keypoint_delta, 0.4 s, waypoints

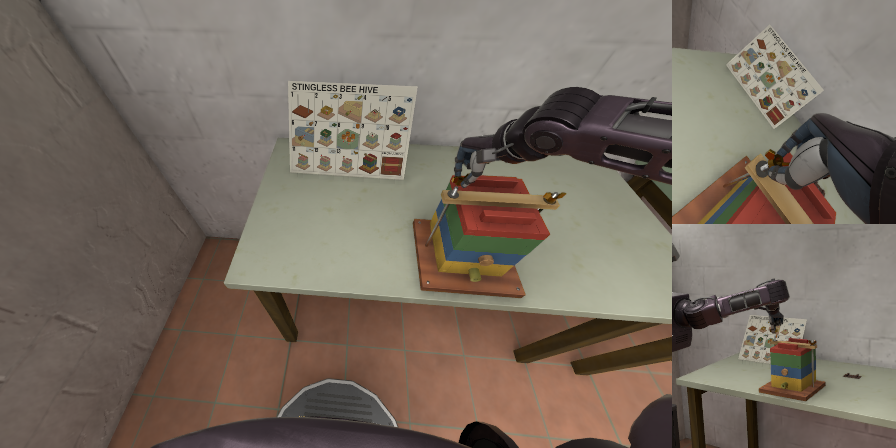R 254 359 390, 0 100 -1, -18 1 98, 6, tips 13 25 105, 13 51 106, 5 37 57, -8 35 50, -18 34 46. Base. Camera 643, 0 80 60, 100 0 0

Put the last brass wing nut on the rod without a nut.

R500510501500500505502500493t500505499i501494499m500500500r500500500l500500500 B500500500
